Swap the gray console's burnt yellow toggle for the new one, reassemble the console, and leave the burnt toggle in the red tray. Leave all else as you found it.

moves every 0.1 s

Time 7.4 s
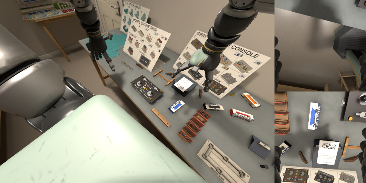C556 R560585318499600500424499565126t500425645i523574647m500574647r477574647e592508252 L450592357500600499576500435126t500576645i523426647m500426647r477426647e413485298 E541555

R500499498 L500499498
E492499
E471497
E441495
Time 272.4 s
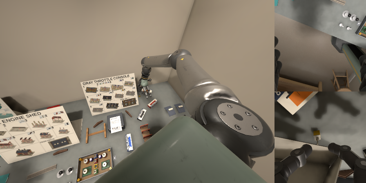C549 R506674393482596478564494423026t500477645i523603629m500521647r477602629e553565352 L363595213501600500582500558126t500576645i523426647m500426647r477426647e411488162 E466549

R491520497502506495500
R495517496
R499510497
hold
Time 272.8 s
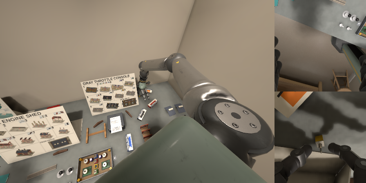C549 R505681393485597480561493421026t500477645i523603629m500521647r477602629e549570352 L363595213501600500582500558126t500576645i523426647m500426647r477426647e412488162 E466549

hold
hold
R500502498
R500506497
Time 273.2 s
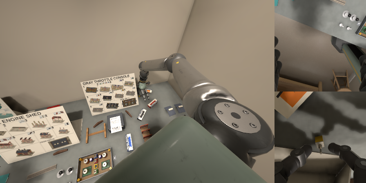C549 R504681393485597480561493421026t500477645i523603629m500521647r477602629e549570352 L363595213501600500582500558126t500576645i523426647m500426647r477426647e412488162 E466549

R500508497
R500507498
R500504498
hold
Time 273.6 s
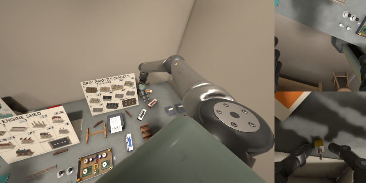C549 R504684392485597480561493421026t500477645i523603629m500521647r477602629e548572351 L363595213501600500582500558126t500576645i523426647m500426647r477426647e412488162 E466549

R501499499
Rt500501500m500498500
Rt500505500m500495500
Rm500495500
Rm500495500
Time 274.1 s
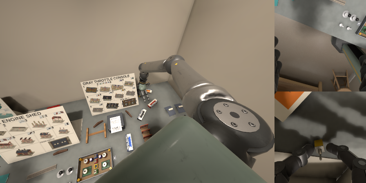C549 R504684392485597480561493421018t500481645i523603629m500517647r477602629e548572351 L363595213501600500582500558126t500576645i523426647m500426647r477426647e412488162 E466549

Rt500505500m500495500
Rt500504500m500495500
Rt500504500m500495500
Rt500501500m500498499
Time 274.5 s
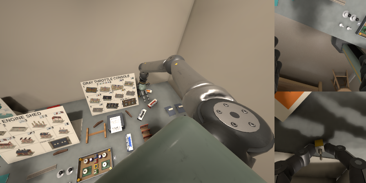C549 R504684392485597480561493421012t500484645i523603629m500513647r477602629e548572351 L363595213501600500582500558126t500576645i523426647m500426647r477426647e412488162 E466549

Rt500504498i500499501m500492496r500499501
Rt500509496i500496504m500485493r500496504
Rt500512495i500492506m500481491r500494505
Ri500492506r500494505
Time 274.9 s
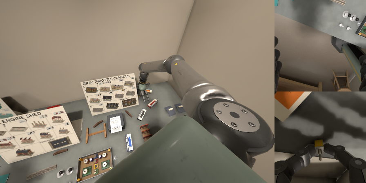C549 R504684392485597480561493421009t500485644i523597634m500511646r477598633e548572351 L363595213501600500582500558126t500576645i523426647m500426647r477426647e412488162 E466549

Rt500512495i500494505r500494505
Ri500493504r500493505
Ri500493504
R501498499i500493504r500493505
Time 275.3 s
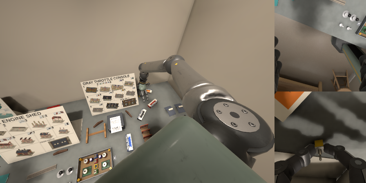C549 R504684392485597480561493421009t500485644i523589639m500511646r477590639e548572351 L363595213501600500582500558126t500576645i523426647m500426647r477426647e412488162 E466549

R502493500i500493504r500493504
R505486500i500493504
R510477500i500493504r500497502
R513469498500502500500i500493503r500497502
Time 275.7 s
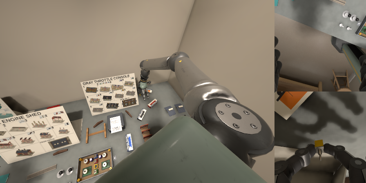C549 R507677392485597480560494421009t500485644i523581643m500511646r477585642e552568352 L363595213501600500582500558126t500576645i523426647m500426647r477426647e412488162 E466549

R513465488500508500500
R511467474499515500500r500499500
R509470462499522500500
R504474453500527500500
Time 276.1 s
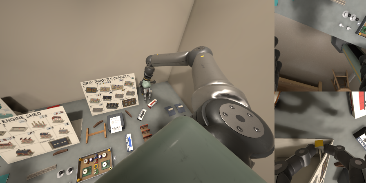C549 R511663380480597485537493408009t500485644i523577645m500511646r477583643e572560348 L363595213501600500582500558126t500576645i523426647m500426647r477426647e411488162 E466549

R498477449500532500500r500498501
R491480449499535501500r500496502e536497483
R480486454499538501500e517497491
R469491458499541501500
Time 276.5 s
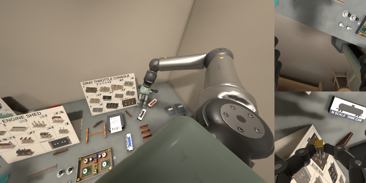C549 R507656363475597496491494401009t500485644i523577645m500511646r477581644e588559342 L363595213501600500582500558126t500576645i523426647m500426647r477426647e411488162 E466549

R463496463498542501500
R460498467498542501500m500483492r500498501
R461499470499540501500
R462499471499538501500
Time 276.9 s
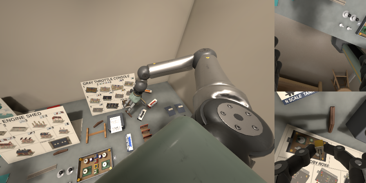C549 R489655346477597511430491429009t500485644i523577645m500511646r477579645e577562347 L363595213501600499582500558126t500576645i523426647m500426647r477426647e411488162 E466549

R464499472499536502500
R470499476500531502500
R479499483500522501500
R490499491500512500500
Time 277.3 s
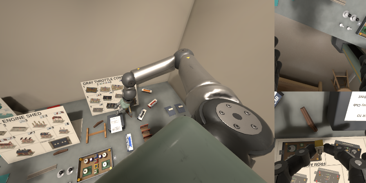C549 R478655338481597518409489461009t500485644i523577645m500511646r477579645e556564352 L363595213501600500582500558126t500576645i523426647m500426647r477426647e412488162 E466549

hold
hold
R502499500
hold
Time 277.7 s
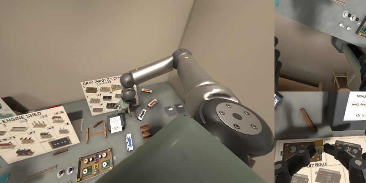C549 R477655338482597519407490464009t500485644i523577645m500511646r477579645e553565352 L363595213501600500582500558126t500576645i523426647m500426647r477426647e411488162 E466549

B499501500
B497506498
B493515496
B489523495
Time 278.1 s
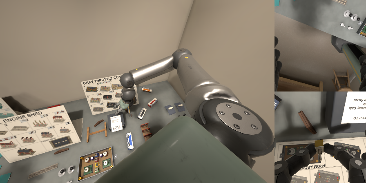C550 R477655337482597518407489464009t500485644i523577645m500511646r477579645e553564352 L363594212500600499582500558126t500576645i523426647m500426647r477426647e411488161 E466549

B485531493
B482539491
B479546489
B476550489
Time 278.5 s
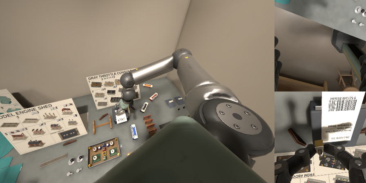C549 R477655338482597518407490464009t500485644i523577645m500511646r477579645e554564355 L363595212501600500582500558126t500576645i523426647m500426647r477426647e413488164 E466549

B474555488
B473559486
B472561485
B472561486
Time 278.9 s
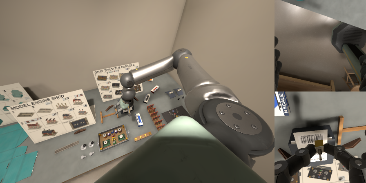C549 R477655338482597519407490464009t500485644i523577645m500511646r477579645e554564356 L363595213501600500582500558126t500576645i523426647m500426647r477426647e413488165 E466549

B472561486
B472561486
B473557487
B475553488
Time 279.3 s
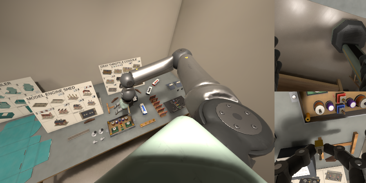C549 R477655338482597519407490464009t500485644i523577645m500511646r477579645e555565356 L363595213501600500582499558126t500576645i523426647m500426647r477426647e414488165 E466549

B477548489
B480542490
B483535491
B487528493
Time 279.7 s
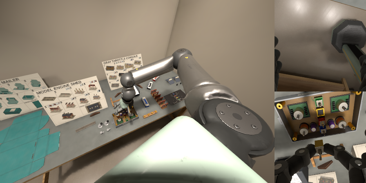C549 R477655339482597519407490464009t500485644i523577645m500511646r477579645e554565353 L363595213501600500582499558126t500576645i523426647m500426647r477426647e412488163 E466549

B491520496
B495511498
hold
hold
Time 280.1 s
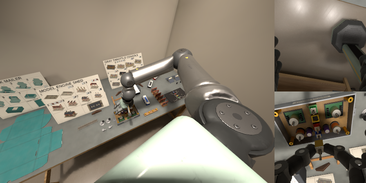C549 R478655339482597519407490464009t500485644i523577645m500511646r477579645e555565353 L364595214501600500582499558126t500576645i523426647m500426647r477426647e412488163 E466549

R503514500
R501528498
R500532497
R500526498
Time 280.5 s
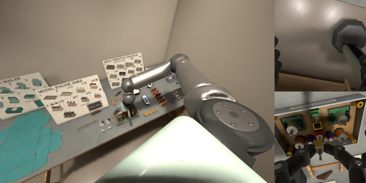C549 R477666338482597518407490464009t500485644i523577645m500511646r477579645e553570352 L363595213501600500582500558126t500576645i523426647m500426647r477426647e411488162 E466549

R502516498
R502505500500500501500
hold
hold
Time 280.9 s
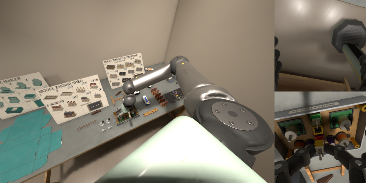C549 R477669338482597518407489464009t500485644i523577645m500511646r477579645e553573351 L363595213501600500582500558126t500576645i523426647m500426647r477426647e411488162 E466549

R500507497500497500500
R500515495499496499500
R501518497499497499500
R501516499
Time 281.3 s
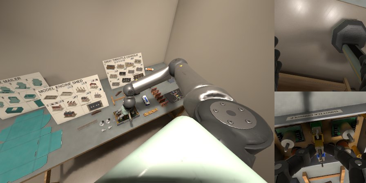C549 R477676337482597516409490460009t500485644i523577645m500511646r477579645e553576351 L363595213501600500582500558126t500576645i523426647m500426647r477426647e411488162 E466549

R501509499
hold
hold
hold
hold
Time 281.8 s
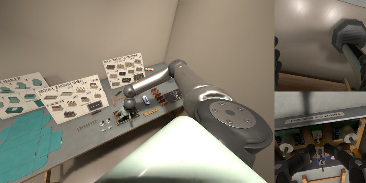C549 R477677337482597517409490460009t500485644i523577645m500511646r477579645e553577350 L363595213501600500582500558126t500576645i523426647m500426647r477426647e411488162 E466549

R500501502501502499500e494497502
R500502503501504499500
R500502502
R500503501
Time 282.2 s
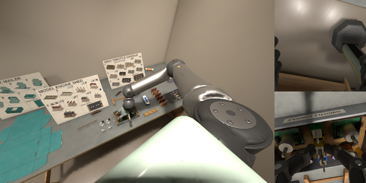C549 R477678338483597518408491463009t500485644i523577645m500511646r477579645e551577351 L363595213501600500582500558126t500576645i523426647m500426647r477426647e411488162 E466549

R500503501
R501502501
R501502501
R501503501
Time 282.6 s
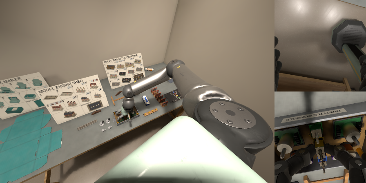C549 R476679338483597518408491463008t500486644i523577645m500512646r477579645e550578351 L363595213501600500582500558126t500576645i523426647m500426647r477426647e411488162 E466549

R501503500
R501504500
R502505499
R502506499m500483493
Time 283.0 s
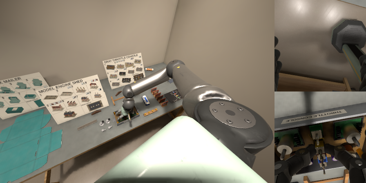C549 R476680338483597518408491463008t500486644i523577645m500512646r477579645e550578351 L363595213501600500582500558126t500576645i523426647m500426647r477426647e411488163 E466549

hold
hold
hold
R500500501499500499500
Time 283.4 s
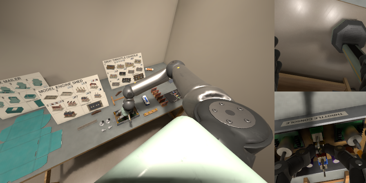C549 R476680338483597518408491463008t500486644i523577645m500512646r477579645e550579351 L363595213501600500582500558126t500576645i523426647m500426647r477426647e411488163 E466549

R500499500497500498500
R500499501495500497500
R500499501493500497500
R500499501492500497500
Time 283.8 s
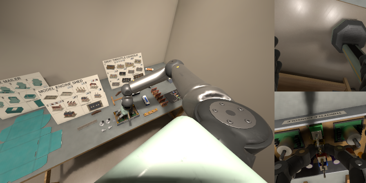C549 R476680338488599509407492463009t500486644i523577645m500512646r477579645e549578351 L363595213501600500582500558126t500576645i523426647m500426647r477426647e411488162 E466549

R500499501492500496500
R501499500492500496500
R501499500492501497500
R500499500494501497500
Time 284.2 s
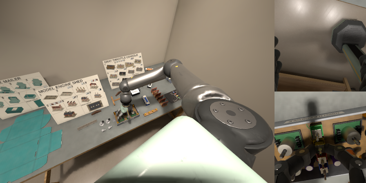C549 R476680338493600498407493465009t500486644i523577645m500512646r477579645e547577351 L363595213501600500582500558126t500576645i523426647m500426647r477426647e411488162 E466549

R500499500495500497500
hold
R501500499499500500500
hold
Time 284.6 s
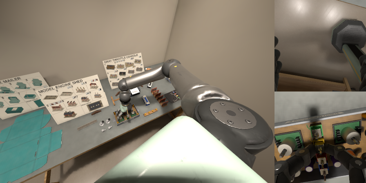C549 R476680338495600494407494465009t500486644i523577645m500512646r477579645e545577351 L363595213501600500582500558126t500576645i523426647m500426647r477426647e412488162 E466549

hold
R501500499499500499500
R501500499497500499500
R501500500495500498500
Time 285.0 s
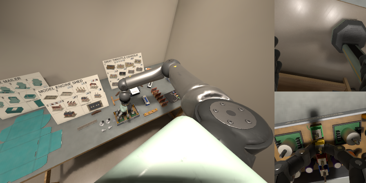C549 R476680338496600491407494465009t500486644i523577645m500512646r477579645e544577351 L363595213501600500582500558126t500576645i523426647m500426647r477426647e411488162 E466549

R501501501493500497500
R501501501493500497500
R501501501494500497500
R501501501495500497500
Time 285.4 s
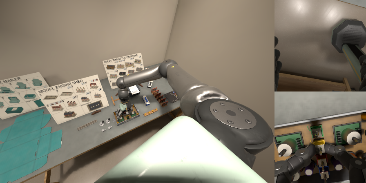C549 R476680338501598482406494465009t500486644i523577645m500512646r477579645e541578350 L363595213501600500582500558126t500576645i523426647m500426647r477426647e412488162 E466549

R501500501495500497500
R501500500
R501501500498501500500
R501500500499501500500
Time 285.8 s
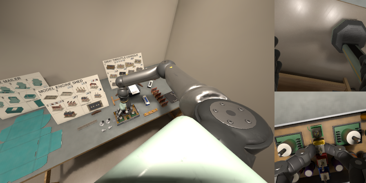C549 R476681339503597477406495466009t500486644i523577645m500512646r477579645e539578350 L363595213501600500582500558126t500576645i523426647m500426647r477426647e412488162 E466549

R501500499500500500500
hold
hold
R501501500
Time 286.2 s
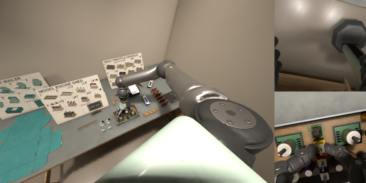C549 R476681338503597477406495466009t500486644i523577645m500512646r477579645e539578350 L363595213501600500582500558126t500576645i523426647m500426647r477426647e412488162 E466549

Rt500508497m500487495
R502501499t500503499m500495499
Rt500499500m500501500
hold
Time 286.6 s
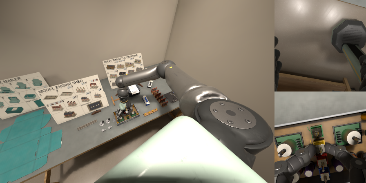C549 R476681339503597477406495466011t500485644i523577645m500514647r477579645e539578350 L363595213501600500582500558126t500576645i523426647m500426647r477426647e411488162 E466549

Rt500499500
Rt500499500m500500499
Rt500497500i500502499m500503500r500502499
Rt500496500
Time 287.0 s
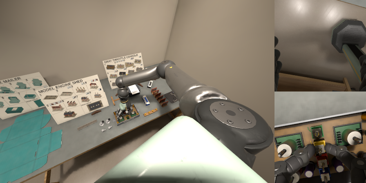C549 R476681338503597477406495466013t500483644i523577645m500514646r477579645e539578350 L363595213501600500582500558126t500576645i523426647m500426647r477426647e411488162 E466549

Rm500504500
Rt500498500m500502500
Rt500501500i500506497r500505497
Rt500500501i500512494m500501500r500513492
Ri500518490r500516490
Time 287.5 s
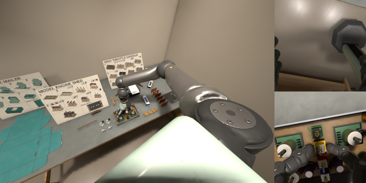C549 R476681338503597477406495466019t500481644i523583642m500518646r477584642e539578350 L363595213501600500582500558126t500576645i523426647m500426647r477426647e412488162 E466549

Rr500513491
Rt500499500i500512491r500511492
R500497500500499500500r500506496
R499484500500498500500r500507495e499490502
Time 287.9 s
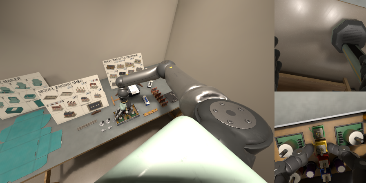C549 R477681338504597477406495466020t500480645i523599633m500518646r477593637e538578350 L363595213501600500582500558126t500576645i523426647m500426647r477426647e411488162 E466549

R498471499501495501500r500512490e498475505
R499470500503479501500i500502498r500510492e488468505
R500478500505462501500i500503498r500504496e482477502
R500487500505454502500
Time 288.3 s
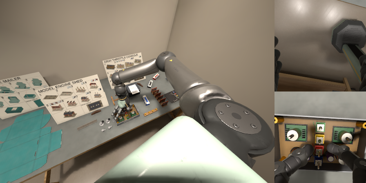C549 R476669339508598483422496438021t500480645i523598633m500518646r477603629e535567352 L363594213501600500582500558126t500576645i523426647m500426647r477426647e412488162 E466549

R500494501505453503500i500504496
R501498502504453504500
R501499501503452505500i500502498
R501499501502452506500
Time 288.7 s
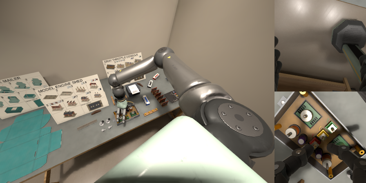C549 R476668340509600497482498402021t500480645i523602630m500518646r477602629e533562352 L363594213501600500582500558126t500576645i523426647m500426647r477426647e412488162 E466549

R502499501501454506500e507489501 Le498499502
R501499501500461505500
R501499501500472504500
R501499501500485503500
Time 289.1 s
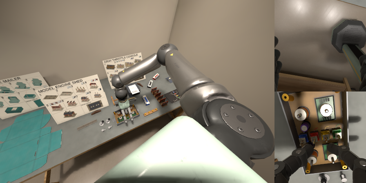C549 R475668340501600501540500408021t500480645i523602629m500518646r477602629e536559352 L363595213501600500582500558126t500576645i523426647m500426647r477426647e412488162 E466549

R501499500500495501500
hold
hold
hold
Rt500492503i500496503m500508503r500496503
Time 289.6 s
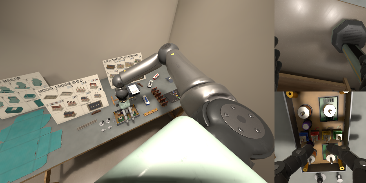C549 R475668340501600501544501410021t500480645i523602629m500518646r477602629e536559352 L363595213501600500582500558126t500576645i523426647m500426647r477426647e412488162 E466549

Rt500474506i500487510m500526505r500487510
Rt500459504i500478515m500539504r500478515
Rt500453499i500476515m500547498r500476515
Rt500465496i500482510r500482510
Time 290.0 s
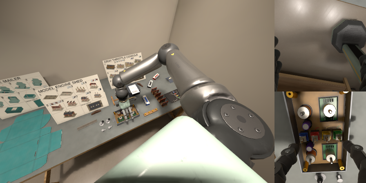C549 R475668340501600501544500410089t500447651i523584642m500554651r477584642e536559352 L363595213501600500582500558126t500576645i523426647m500426647r477426647e412488162 E466549

Rt500477494m500520495
hold
Ri500498500
R503499501
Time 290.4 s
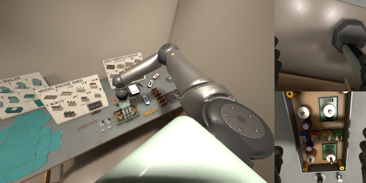C549 R475668340501600501544500410126t500426646i523574647m500573647r477575647e536559352 L363595213501600500582500558126t500576645i523426647m500426647r477426647e412488162 E466549

R515496506499500500500
R528492512
R539488517
R547487521
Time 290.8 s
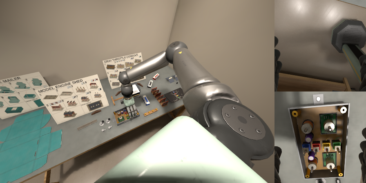C549 R486665345501600500544500410126t500425645i523574646m500574647r477575647e548556353 L363595213501600500582499558126t500576645i523426647m500426647r477426647e412488162 E466549

R551489522e551488495
R550492522
R550495521
R551498521
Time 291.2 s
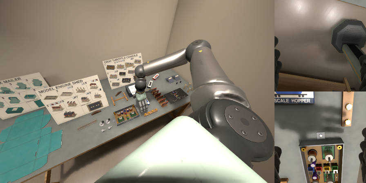C549 R507663355500600500544500410126t500425645i523574646m500574647r477575647e570554349 L363596213501600500582500558126t500576645i523426647m500426647r477426647e411488162 E466549

R550499521
R551499521e541507482
R551499521e536507481
R552499521500499499500e534505481
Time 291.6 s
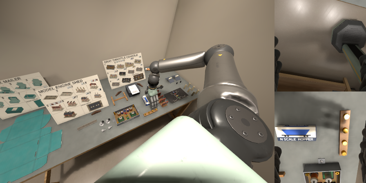C549 R529662365500600500544500410126t500425645i523574646m500574647r477575647e589556341 L363595213501600500582500558126t500576645i523426647m500426647r477426647e411488162 E466549

R550499521e528504482
R550499520e525504483
R550499521e521503483
R551499521e518502485
